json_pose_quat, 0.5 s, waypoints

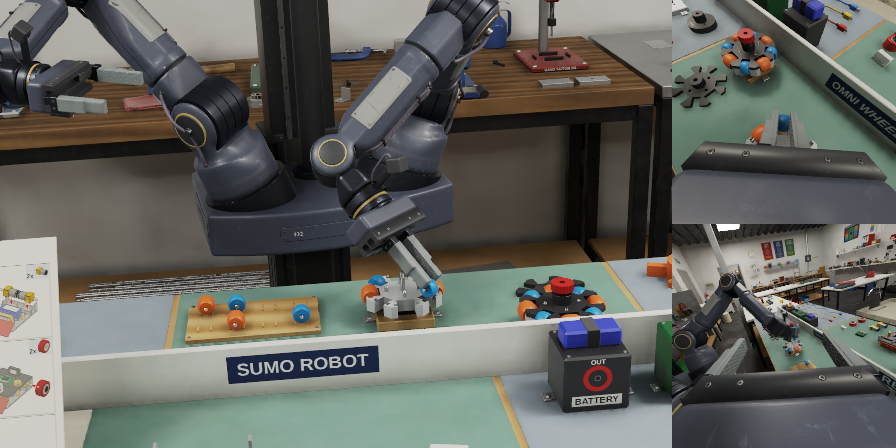R 306 -362 339, 50 86 -7, 86 -51 -10, 110. L 560 37 81, 62 44 -65, 57 -82 0, 15. Base. Camera 1892 -384 717, -91 20 -37, 23 97 -5
{"right": {"position": [0.306, -0.362, 0.339], "rotation": [0.370, -0.652, -0.332, -0.573], "gripper": 0.110}, "left": {"position": [0.560, 0.037, 0.081], "rotation": [0.127, -0.866, -0.272, -0.399], "gripper": 0.015}, "base": [0.000, 0.000, 0.000]}

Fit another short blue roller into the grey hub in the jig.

{"right": {"position": [0.306, -0.362, 0.340], "rotation": [0.370, -0.651, -0.333, -0.573]}, "left": {"position": [0.560, 0.036, 0.078], "rotation": [0.126, -0.867, -0.271, -0.400], "gripper": 0.010}}
